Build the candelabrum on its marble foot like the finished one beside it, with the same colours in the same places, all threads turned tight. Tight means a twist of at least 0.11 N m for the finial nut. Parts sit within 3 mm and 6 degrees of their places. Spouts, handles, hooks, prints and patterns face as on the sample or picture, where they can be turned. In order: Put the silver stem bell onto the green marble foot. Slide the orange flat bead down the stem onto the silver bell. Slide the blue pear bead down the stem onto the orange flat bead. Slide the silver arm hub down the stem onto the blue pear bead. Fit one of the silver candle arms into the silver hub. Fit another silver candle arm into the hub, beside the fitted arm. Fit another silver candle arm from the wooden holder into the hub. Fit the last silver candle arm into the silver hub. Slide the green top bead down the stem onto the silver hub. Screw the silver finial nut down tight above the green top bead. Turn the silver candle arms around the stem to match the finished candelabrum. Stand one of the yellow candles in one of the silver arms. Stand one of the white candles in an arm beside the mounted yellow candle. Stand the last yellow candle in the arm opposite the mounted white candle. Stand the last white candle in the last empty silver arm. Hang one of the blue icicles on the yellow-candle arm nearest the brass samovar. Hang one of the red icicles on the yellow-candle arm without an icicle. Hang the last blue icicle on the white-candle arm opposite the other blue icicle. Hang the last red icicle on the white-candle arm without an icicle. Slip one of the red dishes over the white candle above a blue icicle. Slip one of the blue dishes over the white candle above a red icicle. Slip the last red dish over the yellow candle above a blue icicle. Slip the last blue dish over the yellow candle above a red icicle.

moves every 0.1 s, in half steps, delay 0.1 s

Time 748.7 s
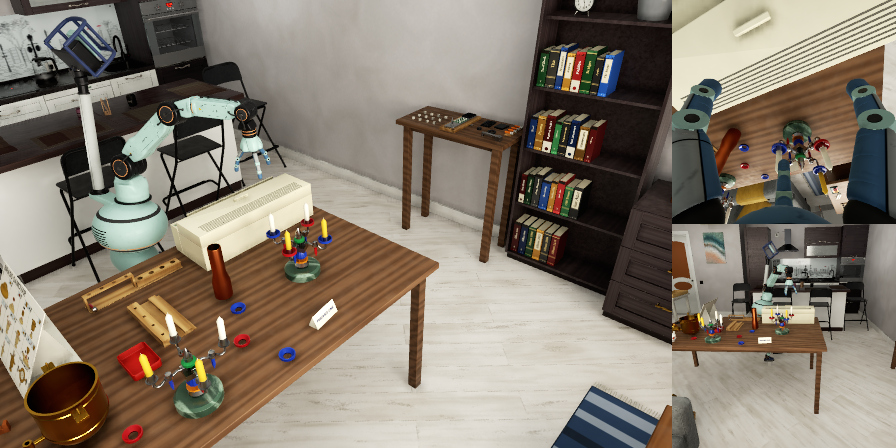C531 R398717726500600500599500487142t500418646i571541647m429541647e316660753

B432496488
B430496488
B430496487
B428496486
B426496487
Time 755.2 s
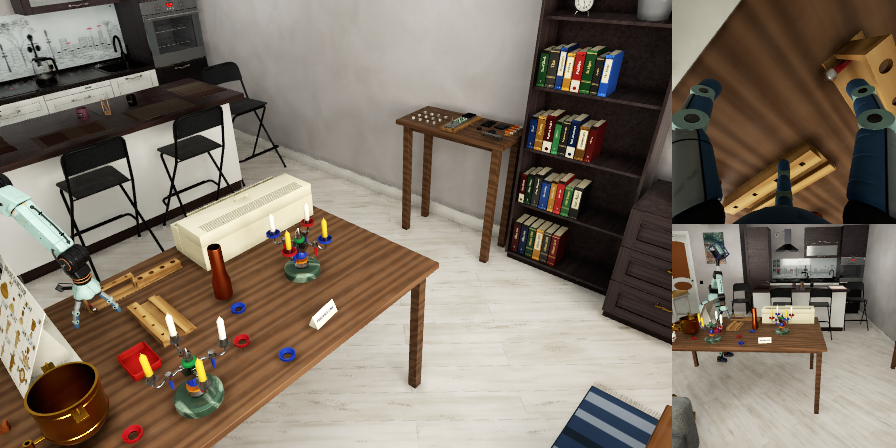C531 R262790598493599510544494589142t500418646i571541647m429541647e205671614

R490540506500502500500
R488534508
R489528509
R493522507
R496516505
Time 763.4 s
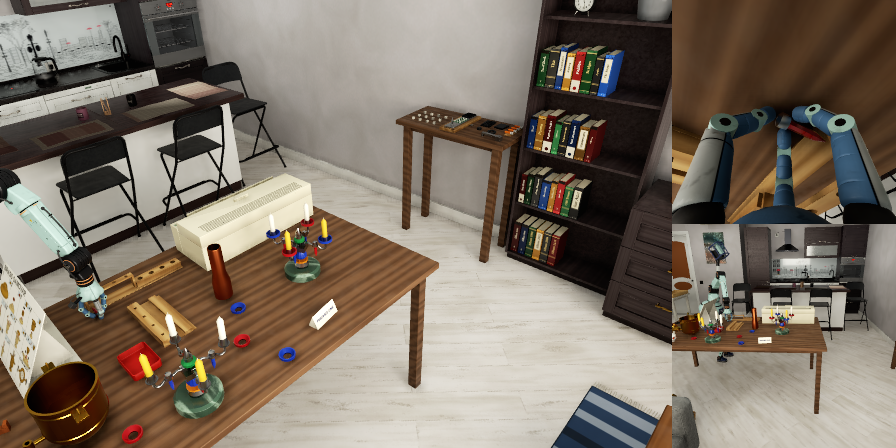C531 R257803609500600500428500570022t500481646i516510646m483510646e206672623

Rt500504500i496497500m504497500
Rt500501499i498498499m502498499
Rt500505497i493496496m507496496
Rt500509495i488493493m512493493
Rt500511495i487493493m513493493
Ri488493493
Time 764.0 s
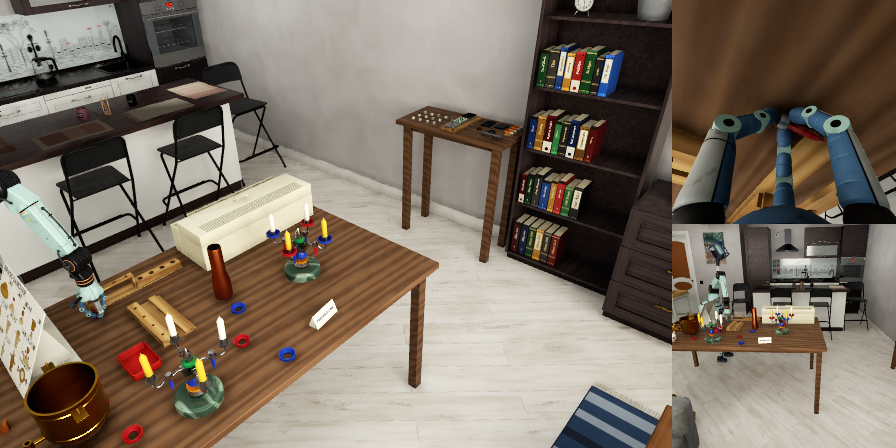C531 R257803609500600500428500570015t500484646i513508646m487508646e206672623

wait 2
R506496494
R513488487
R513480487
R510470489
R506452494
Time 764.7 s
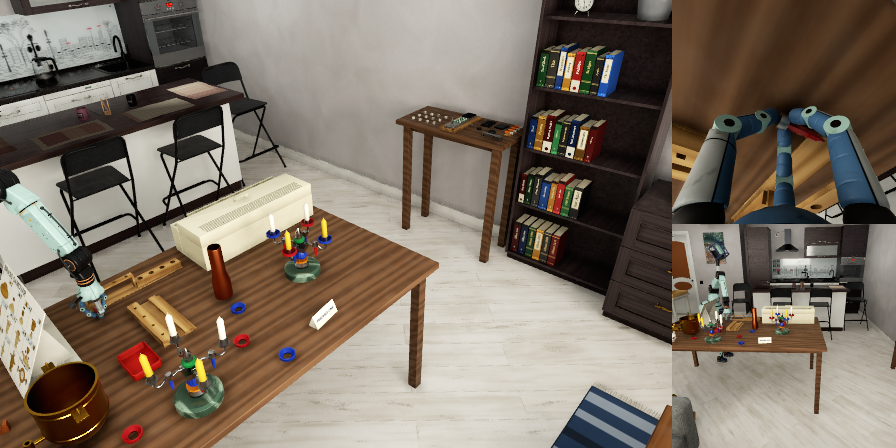C531 R259801607500600500428500570015t500485646i513508646m487508646e206671622

R501438497
R500428500
R500428500
R500430500i489492493m511492493
R500432500
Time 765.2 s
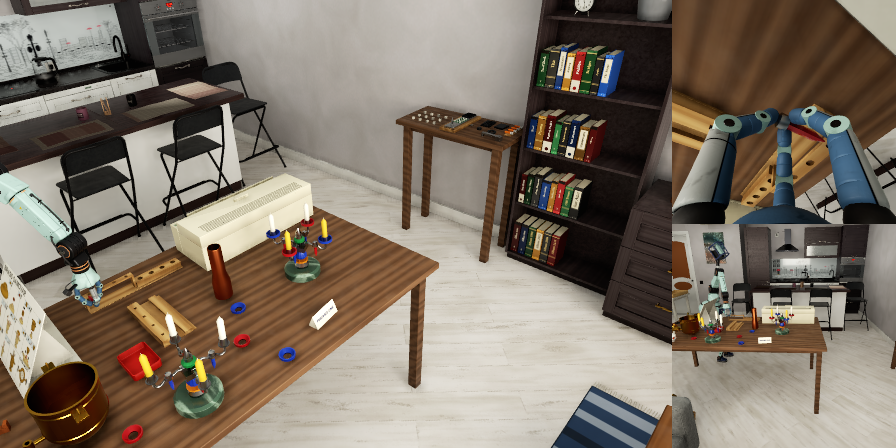C531 R259784606500600500428500570015t500485646i513508646m487508646e199662622

R500446500
R500464500
R497482507498500504500
R493498514493502507500
R493504519489504509500
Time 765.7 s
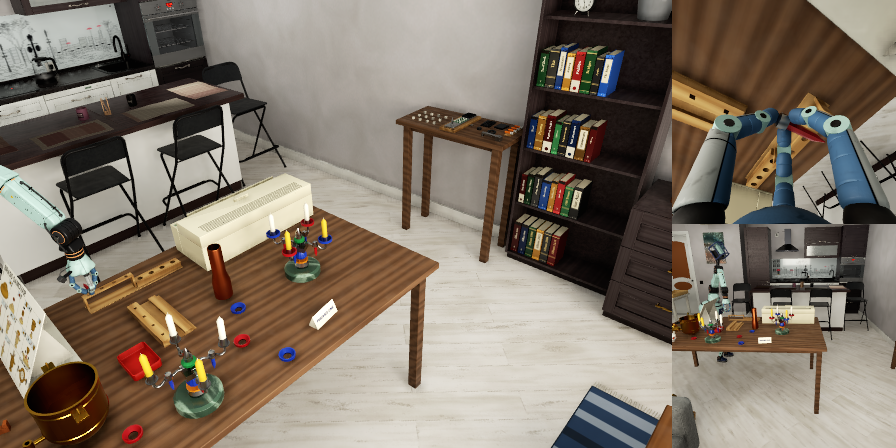C531 R259772606499600499428500570014t500484646i513508646m487508646e194656624

R491502520488504510500
R490502518488504510500
R490502518487504509500
R492500517484504508500
R492498517481506507500
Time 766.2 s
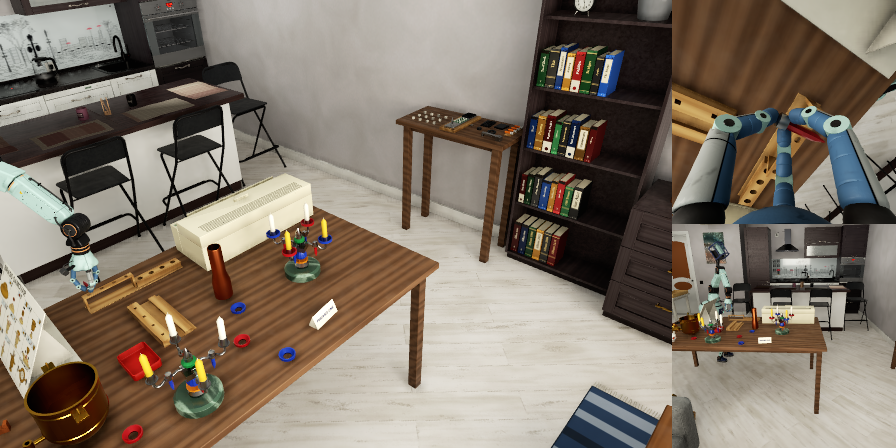C531 R256772611490599488431502572014t500484646i513508646m487508646e195657629

R494498516478506507500
R494498516478506507500
R496498517477506505500
R498496516475504502500
R500496514473504498500
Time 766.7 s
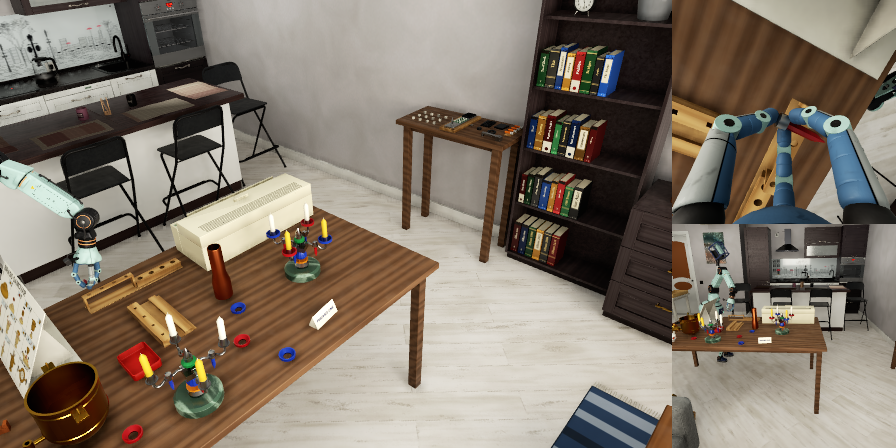C531 R254772614483594469435513575014t500484646i513508646m487508646e197659636

R501496516472506497500
R504496517472506497500
R507496515471504495500
R510494515469504492500
R509494518468502487500
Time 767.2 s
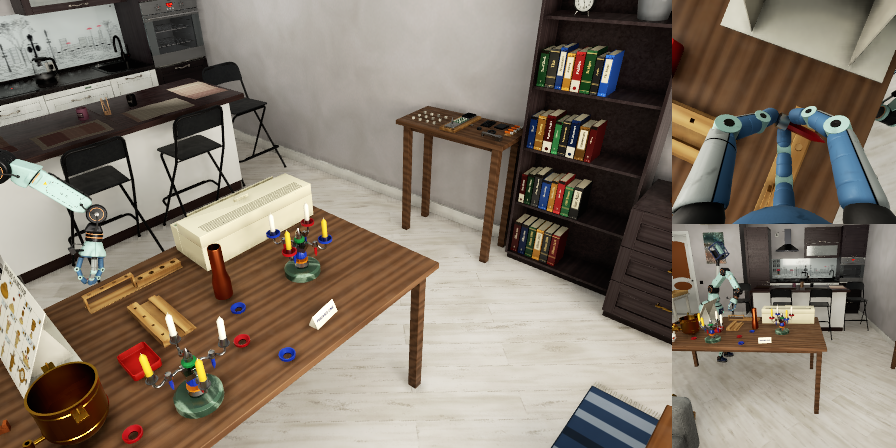C531 R255770618485583447439534571014t500484646i513508646m487508646e198663644

R513496520469500485500
R515496524470500483500i490492494m511492494
R516496525472500482500
R519496526471498481500
R518498529472496478500
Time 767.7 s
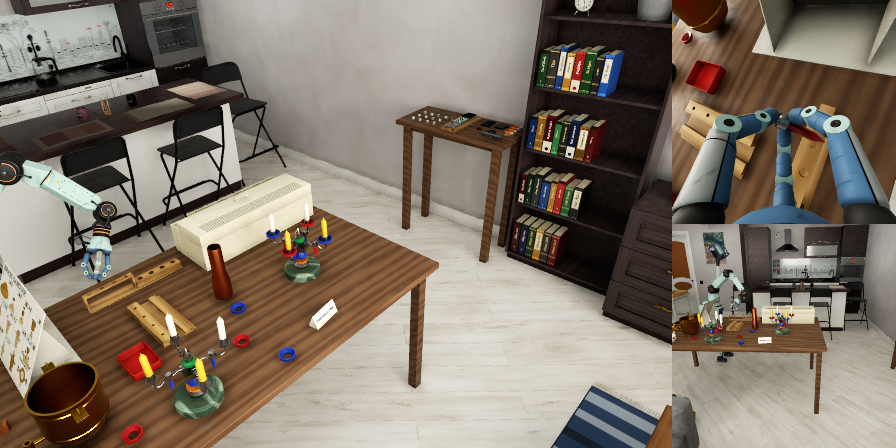C531 R259768623496564424448564556014t500484646i513507646m487508646e200670655

R519498533475494476500
R520498535477492475500
R519498537478490474500
R519500540480490472500
R517500541483490473500
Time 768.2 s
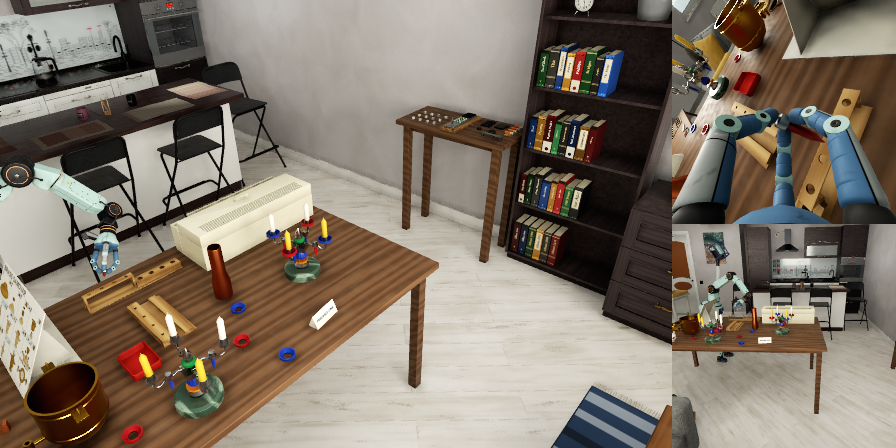C531 R265767631513546412461583539014t500484646i513507646m487508646e201676662

R516500540484488475500
R514500541487488475500
R515502542488488474500
R513502542489488476500
R510502541491486479500
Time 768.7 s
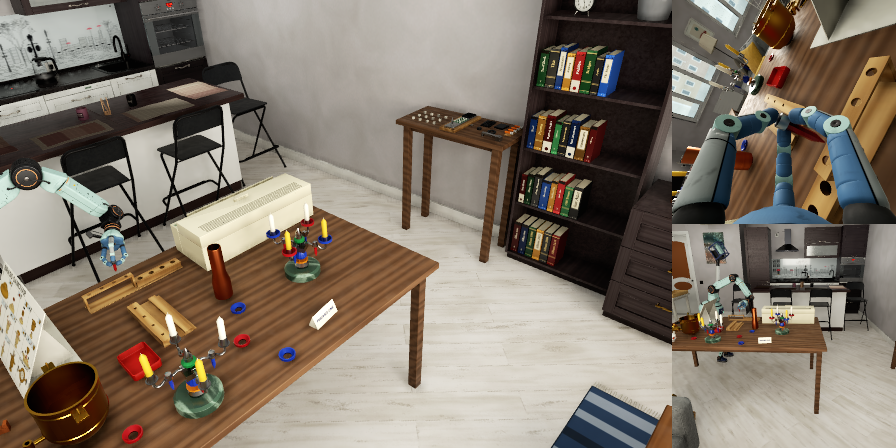C531 R270766644533527409482596522014t500484646i513507646m487508646e200685672

R508500535493488481500
R504500521497492488500
hold
R500500500
hold
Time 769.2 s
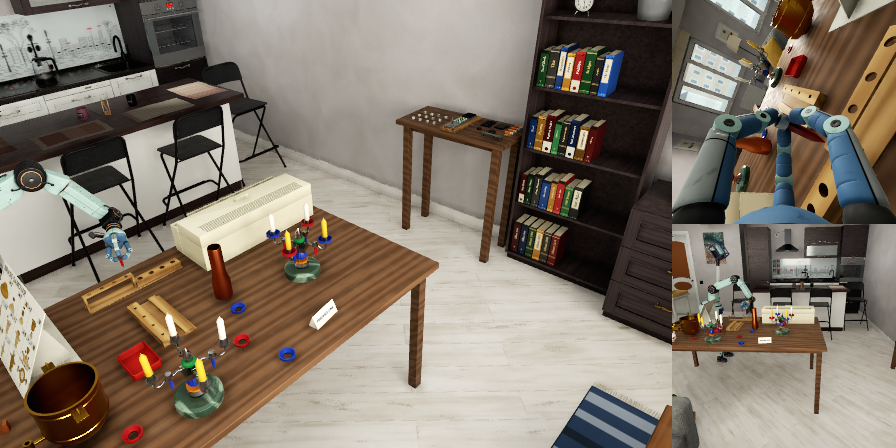C531 R272766650542519411492598517014t500484646i513507646m487508646e199687675

R502504499499500498500
R503518491495500496500
R505532482491500497500
R505536482491500497500
R504534488493500497500
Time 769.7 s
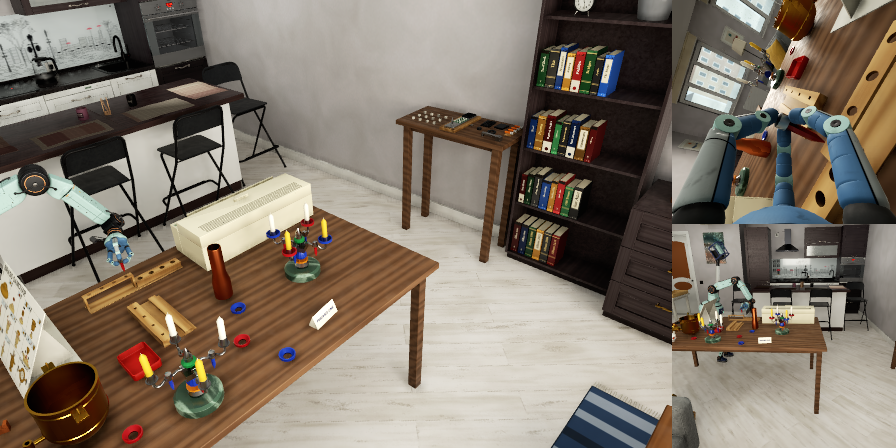C531 R273771647543513411494599512014t500484646i513507646m487508646e202694675

R501526494
R500520500499500498500
R499516503
R499516503
R498518504i491491494m510491493
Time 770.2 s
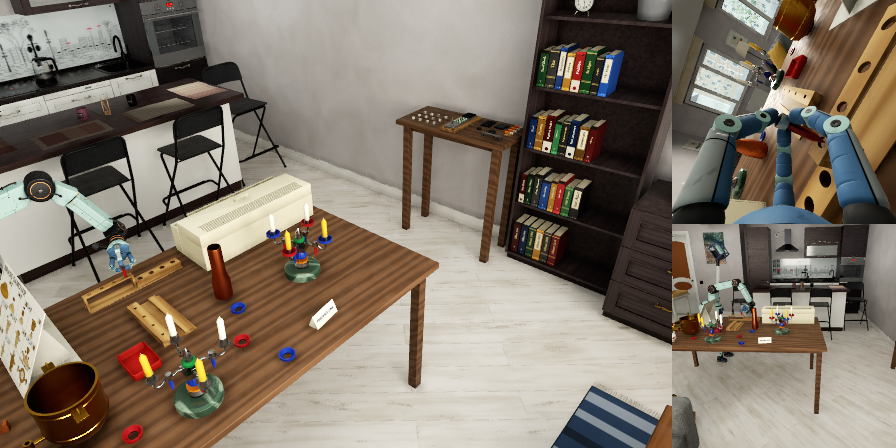C531 R273776647543511410496599511014t500484646i513507646m487508646e203699676

R498520504
R498524504
R498528504
R499526503
R499520503
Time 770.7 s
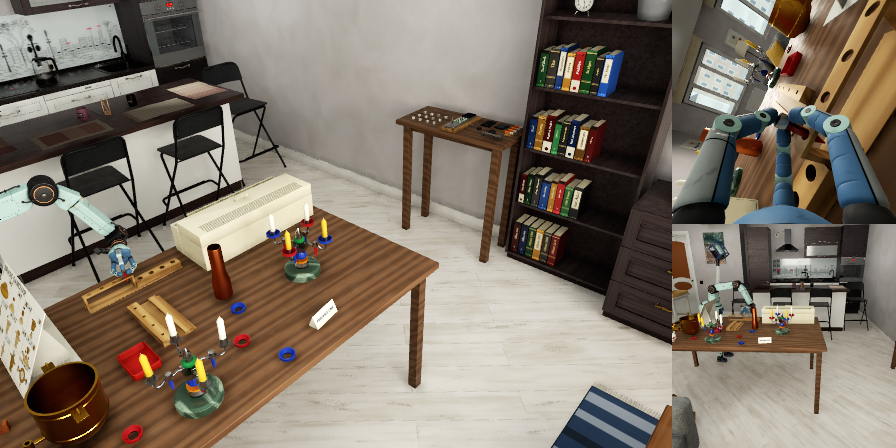C531 R272783648543511410495599510015t500484646i513507646m487507645e204704677

Ri490493494m510493494
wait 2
R500502500t500506497i495496497m505496497
Rt500499500i500499500m500499500
Rt500498500i502501500m498501500
R500500500t500496500i504502500m497502500
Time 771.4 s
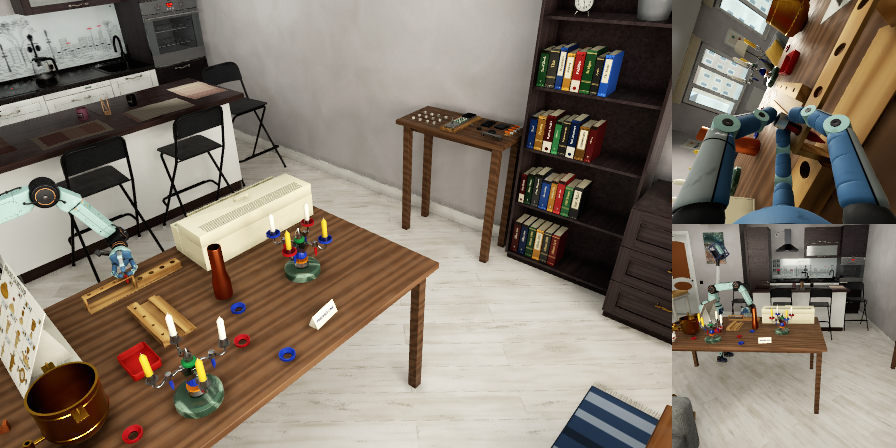C531 R272785648543512410495599511017t500482647i514506646m486507646e204706678

Rt500496500i504503500m496503500
hold
Rt500499500i503503500
Rm498502500
hold
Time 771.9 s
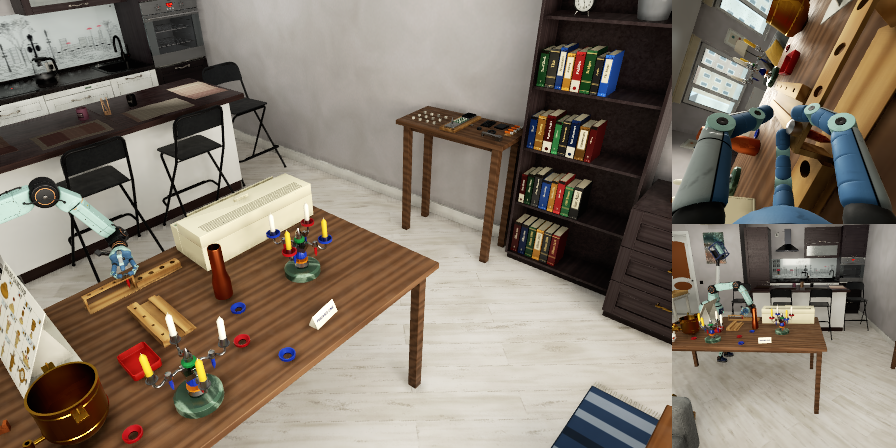C531 R272785648543512410495599511025t500478647i518508645m482509645e204706678

Ri502503501
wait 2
R493496514m500501500
R486492530i502503502
R484484539i501501501
R485472536m500501501
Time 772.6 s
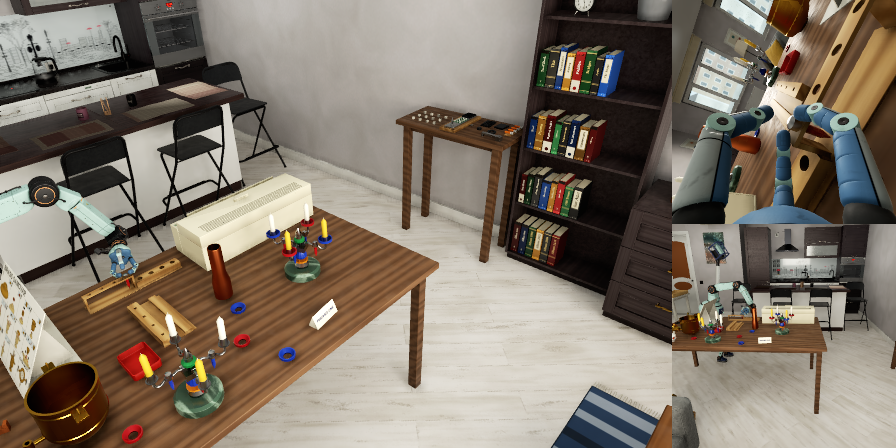C531 R271784651543512410495599511028t500478647i520510646m481510645e203706679

R489450524t500499500m499501501
R495432510
R499434503i500501500
R499452498500502500500
R498474489506508501500
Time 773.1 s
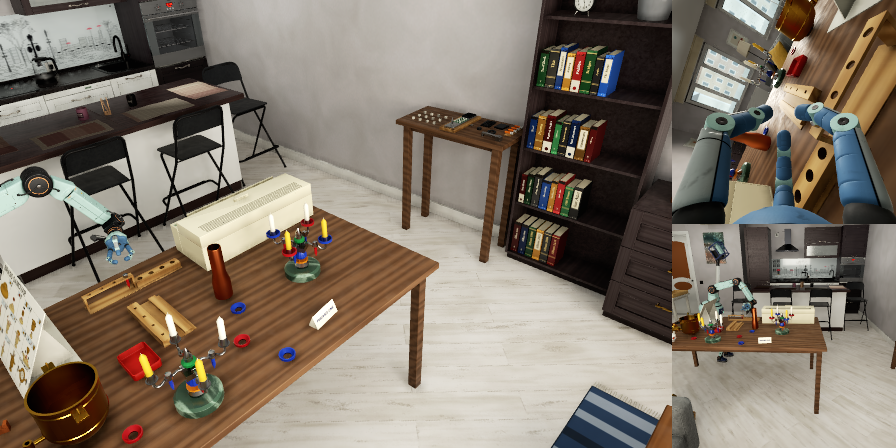C531 R268770656543512410495599511030t500477647i520511647m481511646e199695681

R497490481511512502500
R495496474517516504500
R494498473519516504500
R493498474519516504500
R491498475521518503500
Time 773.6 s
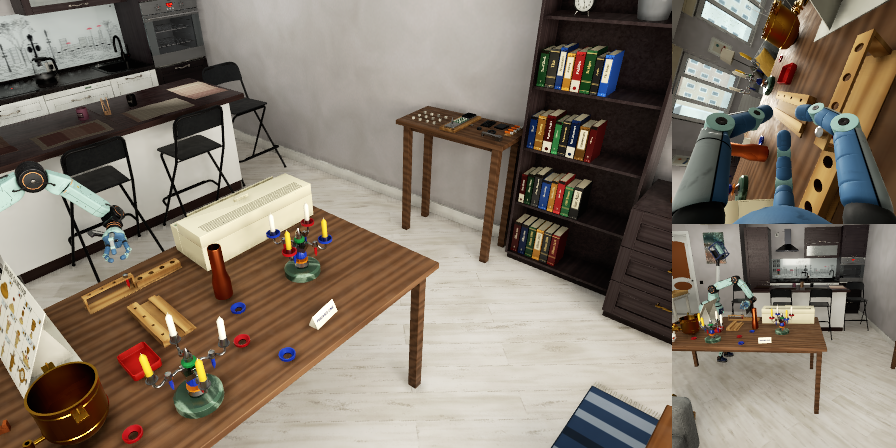C531 R267767651532523408494597522030t500477647i520512647m480511646e199688676

R491498475523520502500
R492498477525520503500
R491500479525520503500
R490500480527520502500
R490502485529520500500
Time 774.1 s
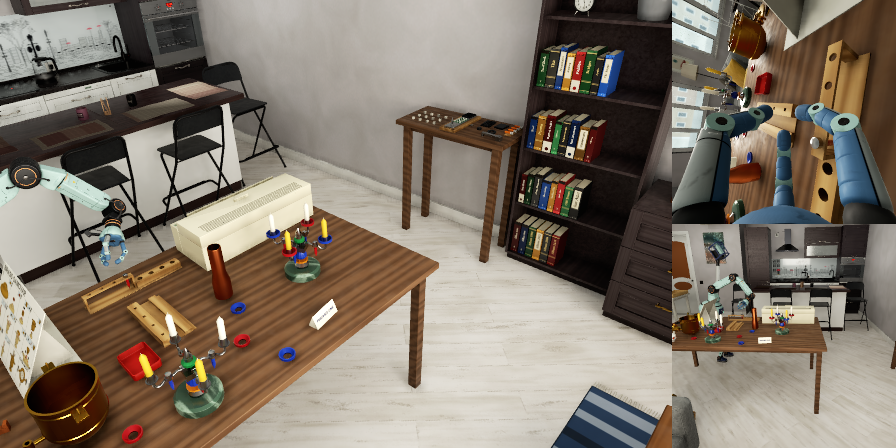C531 R264767645515543411498590544030t500477647i520512647m480511646e200681670

R491500487529520500500
R494502490531520499500
R495504492531520497500
R495502496531520497500
R497502499529520498500
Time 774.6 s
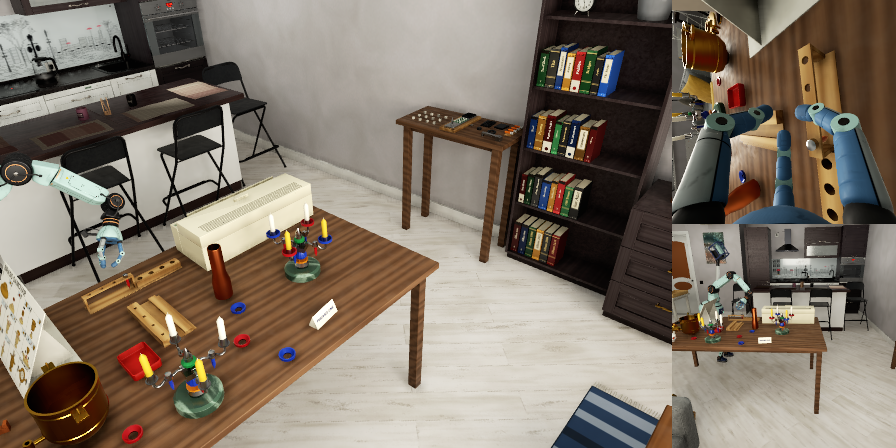C531 R261769642499569427510572568030t500477647i520512647m480511646e199672660

R500504500530520495500
R501506502530520495500
R503504505530518495500
R506504506529518493500
R509504506529520493500
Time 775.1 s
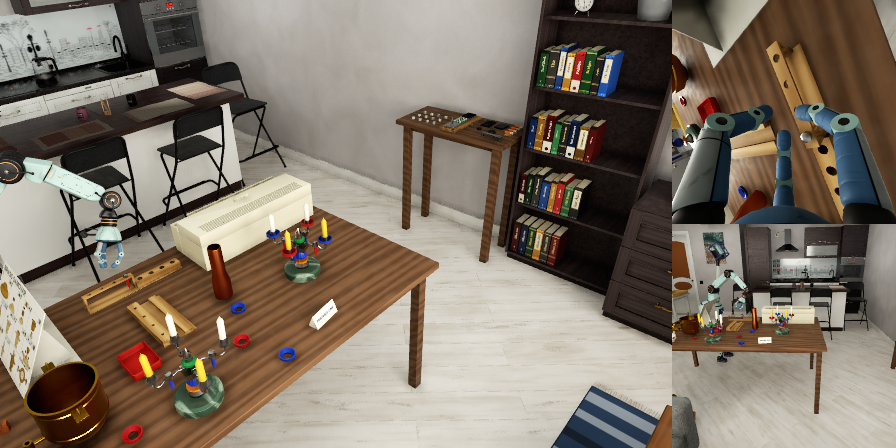C531 R261771643491585447525553581030t500477647i520512647m480511646e199668655

R510502505528520492500
R513500506525518491500
R513502506523518492500
R517502504523518492500
R518500503522516490500
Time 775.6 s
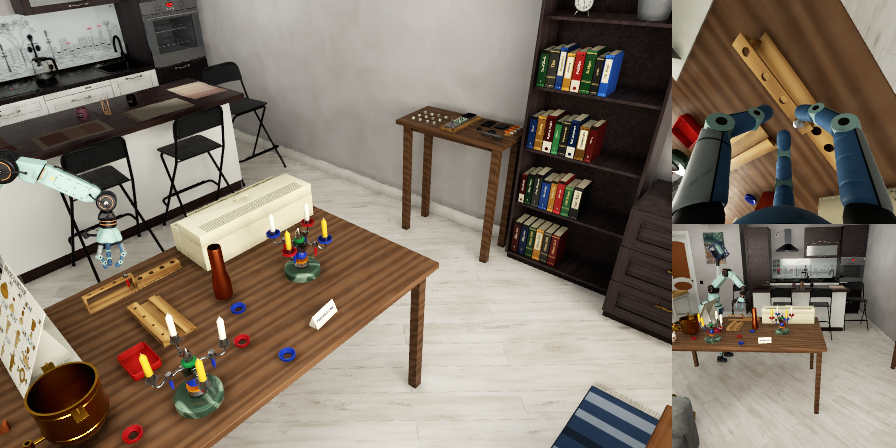C531 R264772646491595471543530585030t500477647i520512647m480511646e199665649

R518498503521516491500
R518498503521516491500
R520498501518514491500
R519496500515514490500
R518496498513514491500
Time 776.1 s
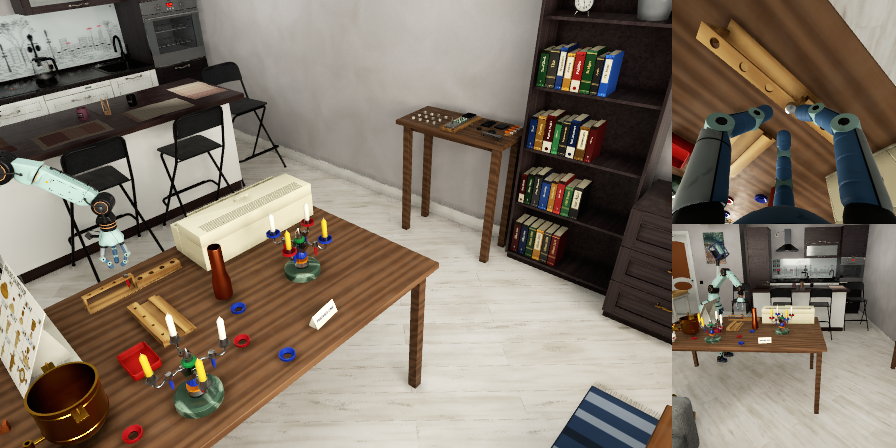C531 R269771647495599491557510582030t500477647i520512647m480511646e199664644

R516498499513512494500t500501500i499499500
R509516499t500505499i495497498m504498499
R503536498503502498500t500501500i499500500m500501500
R500542500m500500501
R500536500i502501501
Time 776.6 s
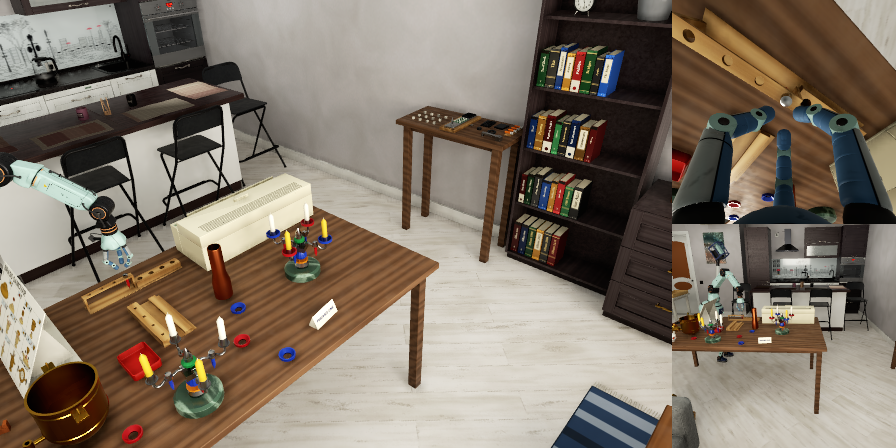C531 R272775647500600500564500577025t500480646i517510646m482510646e200665641

R498520501
hold
R500500500
hold
R500504500
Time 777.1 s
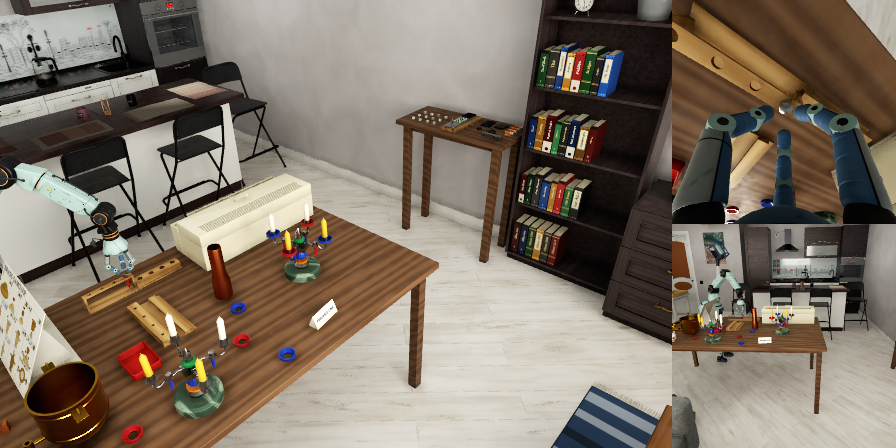C531 R272779647500600500564500577028t500478647i519511647m481511647e202667641

R496516500
R494528502
R497532502
R500526500
R500514500
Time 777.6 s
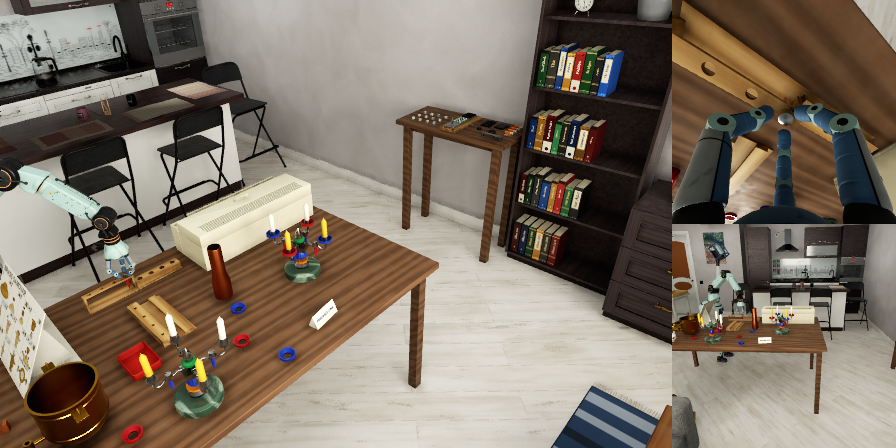C531 R272785648500600500564500577028t500478647i519511647m481511647e203669642

R500506500
hold
Rt500505500i495497500m505497500
hold
Rt500505500m506497500
Rt500505500i499499500m502499499
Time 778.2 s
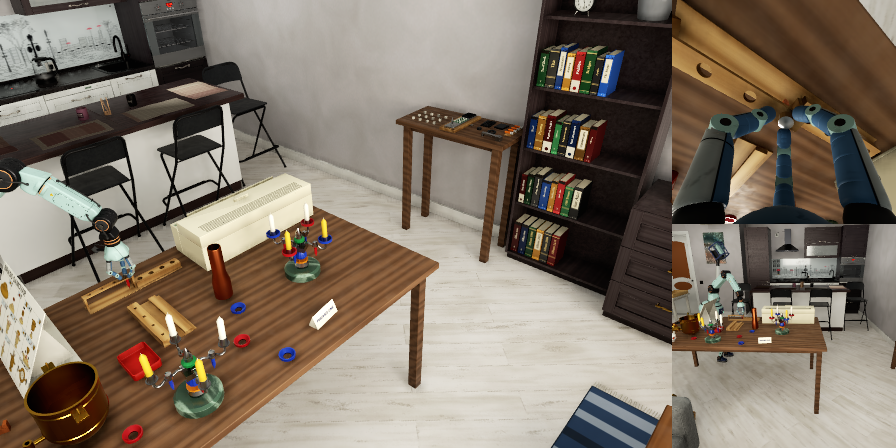C531 R272786648500600500564500577022t500481647i516509647m483509647e204670642

Rt500505500
Rt500505500i499500499
Rt500505500
Rt500505500
Rt500504498i493496497m507496497
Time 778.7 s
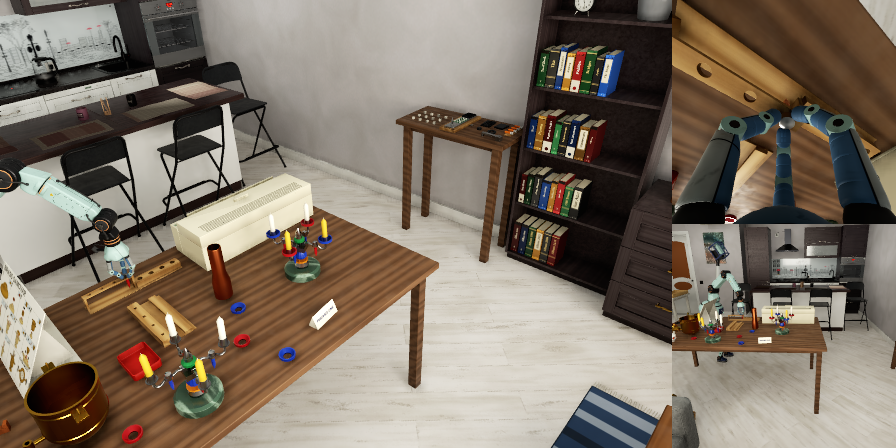C531 R272786648500600500564500577016t500488647i516509647m484509647e204670642

Rt500508494i487492493m513493493
Rt500512492i482489490m518490490
Ri483491491m517491491
Rt500511494m516492491
hold
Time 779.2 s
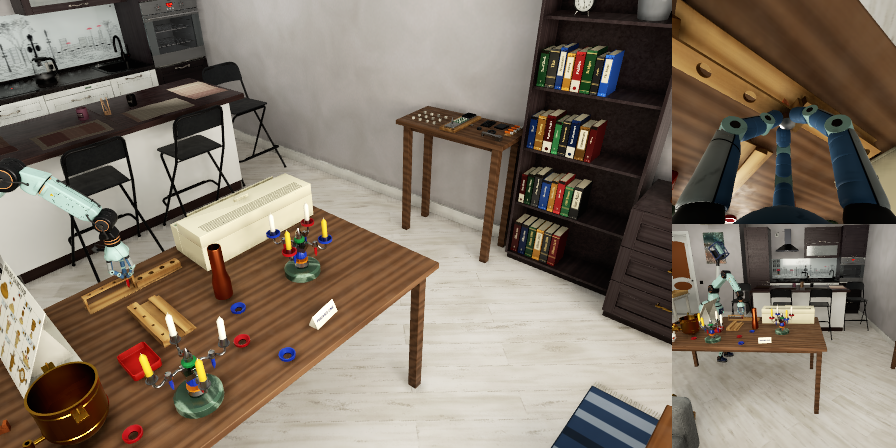C531 R272786648500600500564500577012t500490646i515508646m486507646e204670642

hold
R500478500
R500456500
R500440500
R500430500500498500500
R502420499500492500500
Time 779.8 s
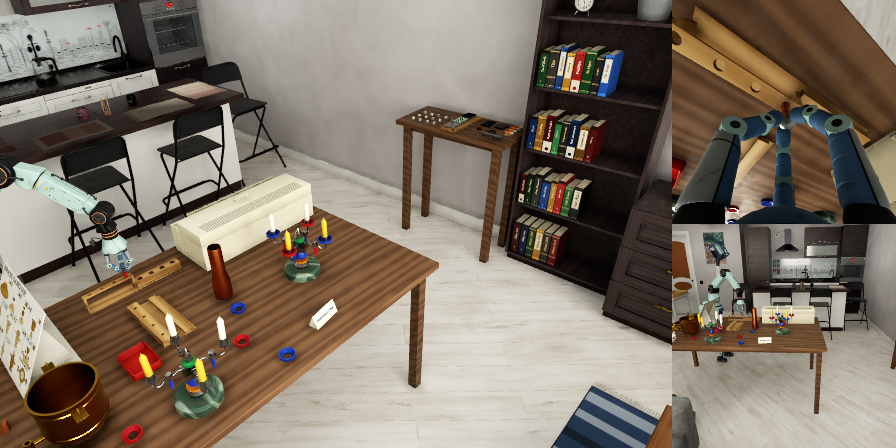C531 R272776648500600500564500577012t500490646i515508646m486507646e201666642

R500412500498482501500
R500402500498474501500
R500394500500470500500
R500392500500468500500
R500392500499468503500
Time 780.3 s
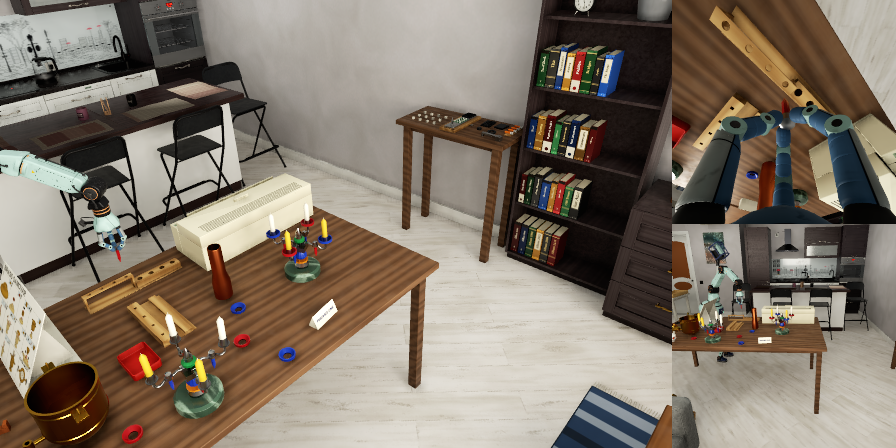C531 R272750648501600500546500589012t500490646i515508646m486507646e192656640

R500396500499470503500
R500406500500472500500
R500428500500478500500
R500452500500486500500
R500478500
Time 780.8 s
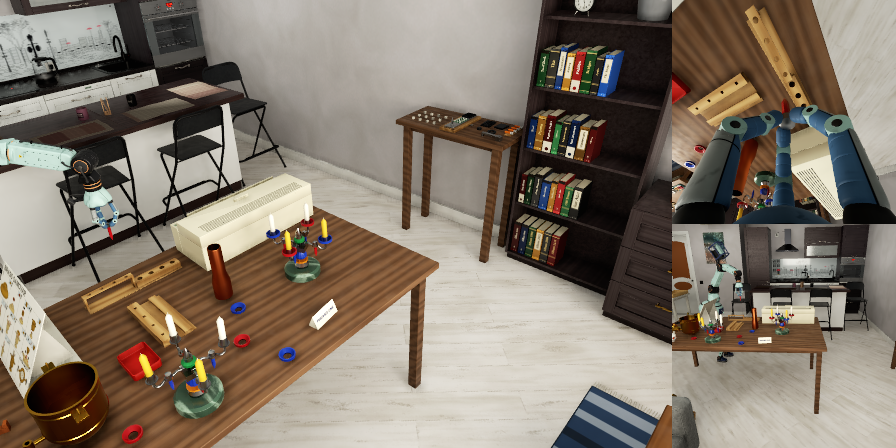C531 R271726648500600500523500597012t500490646i515508646m486507646e187650639

hold
hold
hold
B501500500
B504501500
B507501500
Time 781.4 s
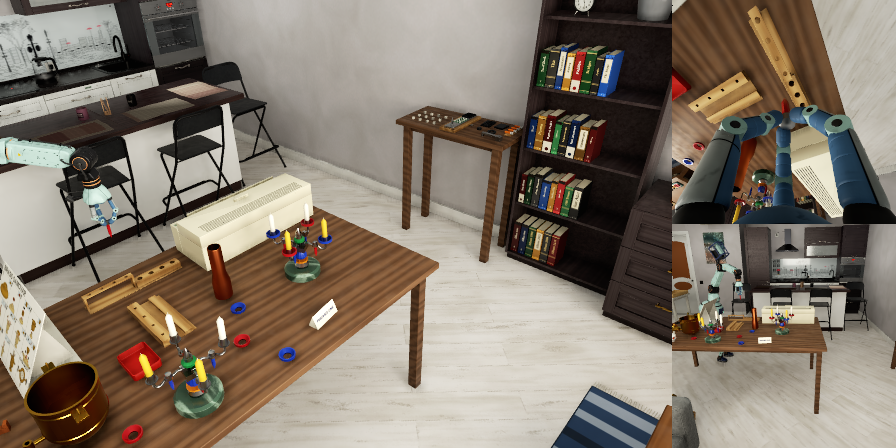C531 R272724648500600500522500598012t500490646i515508646m486507646e186650639

B511502500
B514502500
B518503500
B522504500
B526504500
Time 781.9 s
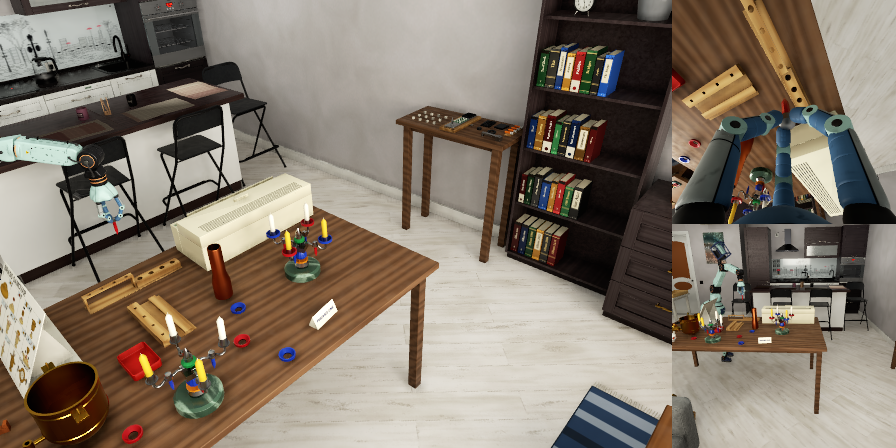C531 R277724654500600500522500598012t500490646i515508646m486507646e192650646

B529504500
B532505500
B535506500
B539506499
B542507499
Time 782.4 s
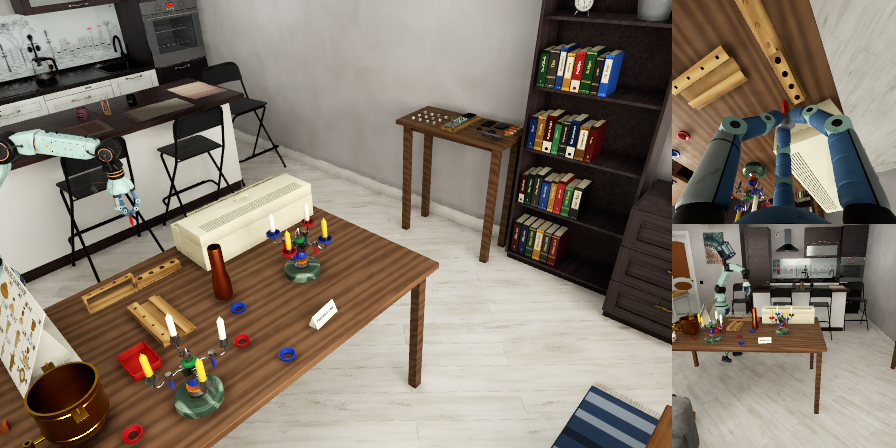C531 R288724666500600500522500598012t500490646i515508646m486507646e201650656

B545507500
B548508500
B551508500
B554509500
B556509500
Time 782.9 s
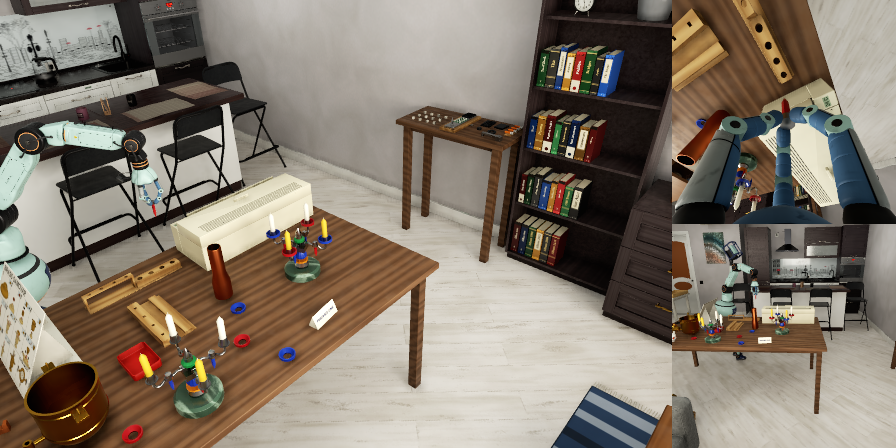C531 R305724686500600500522500597012t500490646i515508646m486507646e218650675

B558509500
B561510499
B564510499
B565510500
B567511500
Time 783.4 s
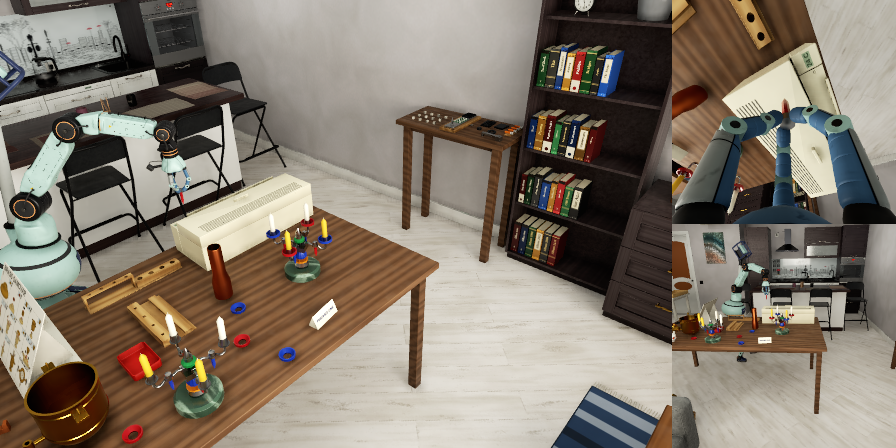C531 R328724711500600500522500597012t500490646i515508646m486507646e240650700

B568511500
B569511500
B571512500
B572512499
B574512499
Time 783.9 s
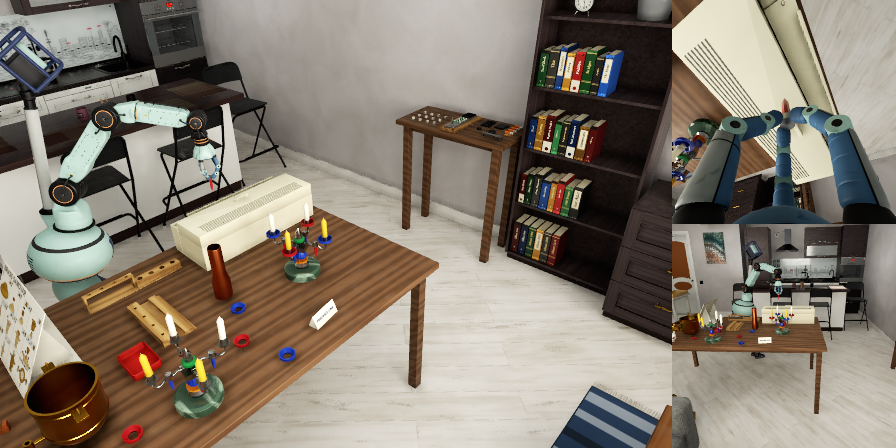C531 R353724739500600500522500597012t500490646i515508646m486507646e265650728

B575512500
B575512500
B575512500
R500500500 B575512499
B575512499
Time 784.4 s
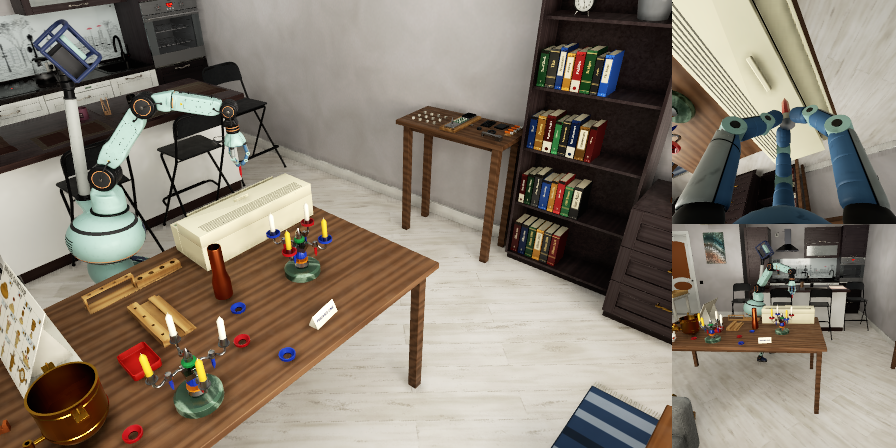C531 R380724770500600500523500597012t500490646i515508646m486507646e292650759

B575512500
B575512500
Rt500510495 B575512500
B574512499
B573512499
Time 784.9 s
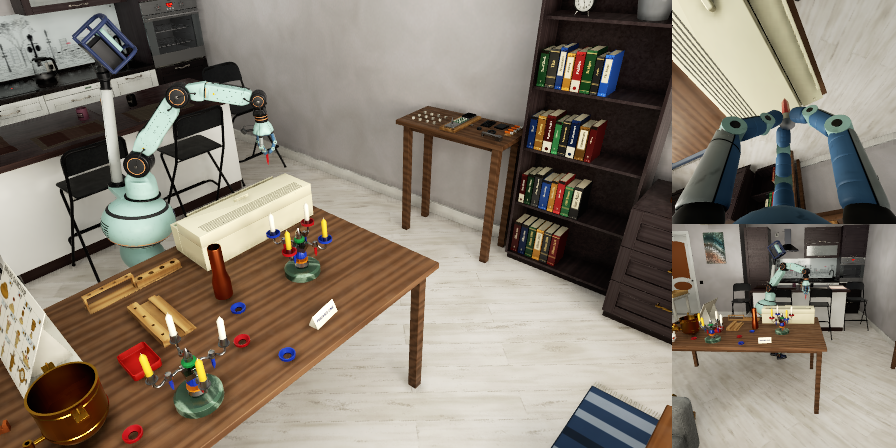C531 R408724801500600500523500597012t500490646i515508646m486507646e320650790

B571511500
B571511500
B569511500
B568511500
B566511500
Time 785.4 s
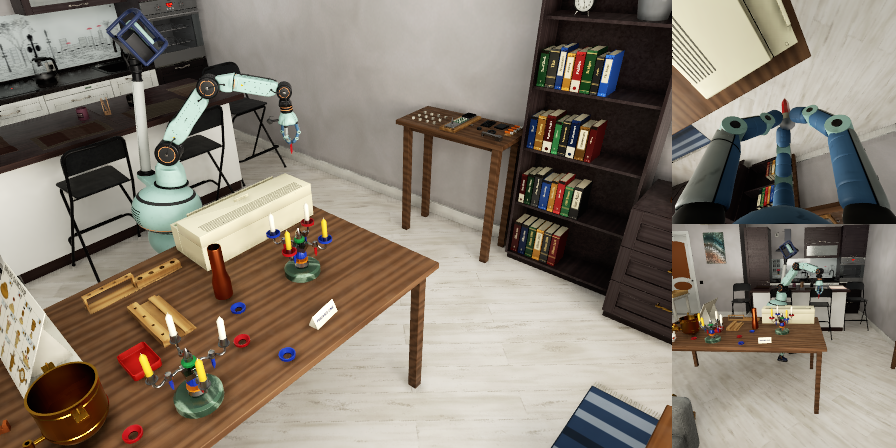C531 R434725830500600500523500597012t500490646i515508646m486507646e346650819

B564511499
B562510499
B561509500
B558509500
B556509500
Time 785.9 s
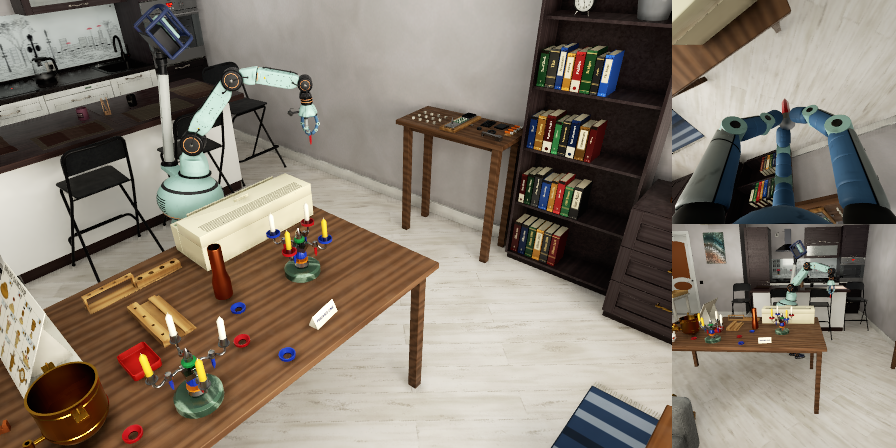C531 R457724855500600500523500597012t500490646i515508646m486507646e369650845

B553509500
B551508500
B548508499
B544507499
B541506500
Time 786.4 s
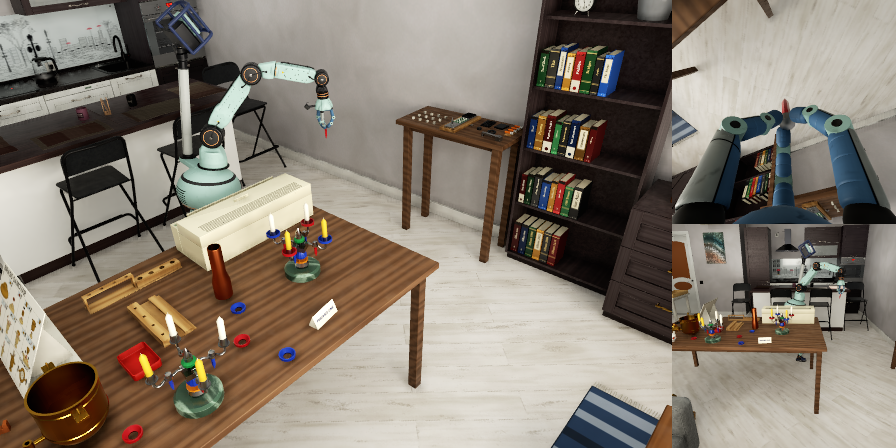C531 R476725876500600500523500597012t500490646i515508646m486507646e389650867

B538506500
B535506500
B531505500
B527504500
B525504500
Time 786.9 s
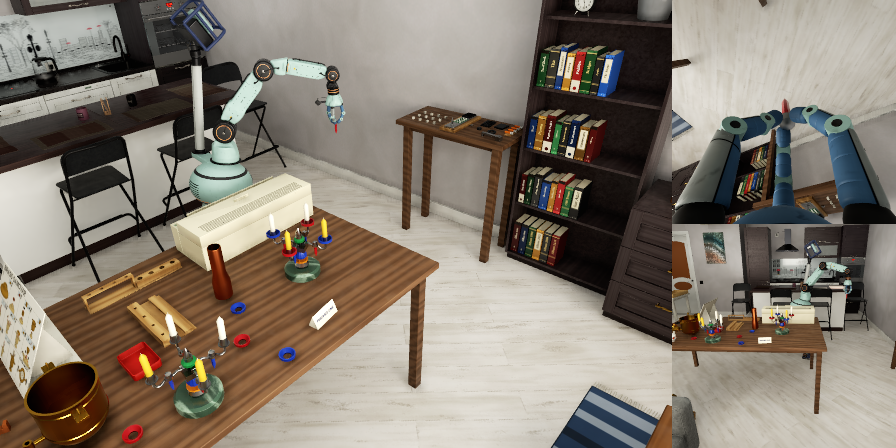C531 R489725891500600500523500597012t500490646i515508646m486507646e402650882

B521504500
B517503500
B514502500
B510501500
B506501500
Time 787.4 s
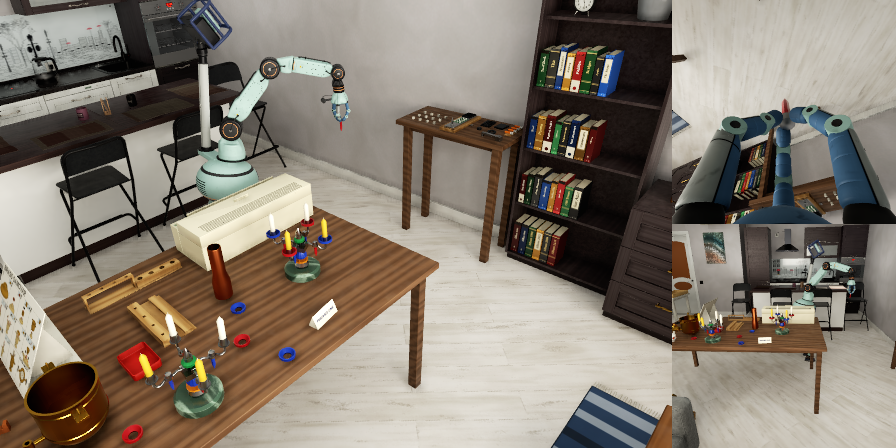C531 R496724898500600500523500597012t500490646i515508646m486507646e410650890

hold
hold
hold
hold
hold
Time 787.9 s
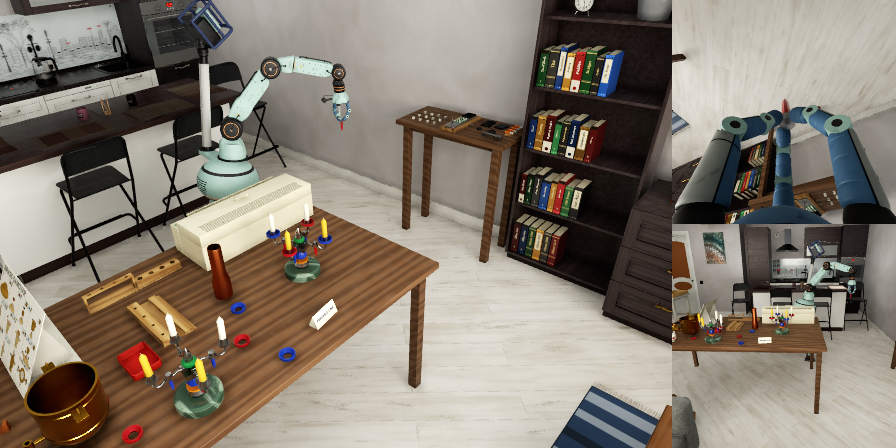C531 R496724898500600500523500597012t500490646i515508646m486507646e411650891

hold
B503500497
B508500492
B514499486
B521499480
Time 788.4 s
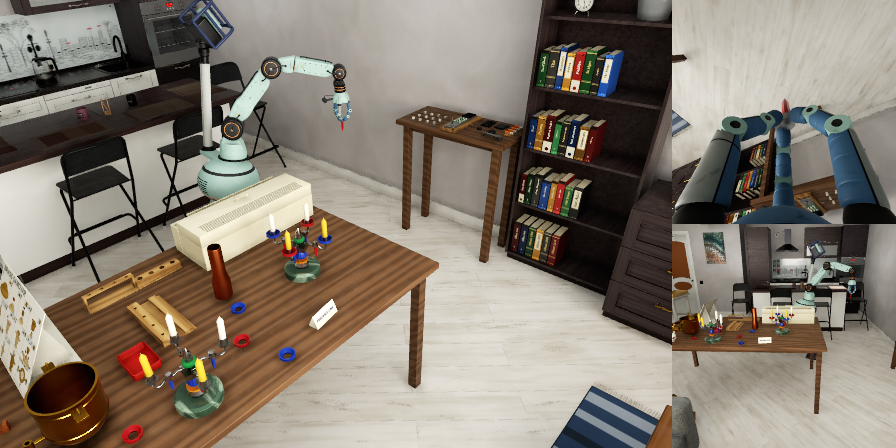C531 R498724897500600500525500597012t500490646i515508646m486507646e412650891

B528499474
B534498468
B539497463
B544497457
B548497453
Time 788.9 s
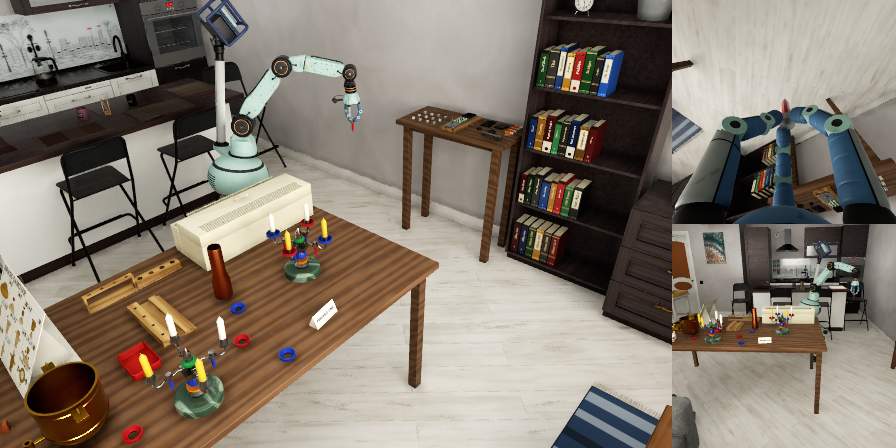C531 R513724891500600500536500593012t500490646i515508646m486507646e425650894

B553496449
B557496445
B561495441
B564494438
B568494434
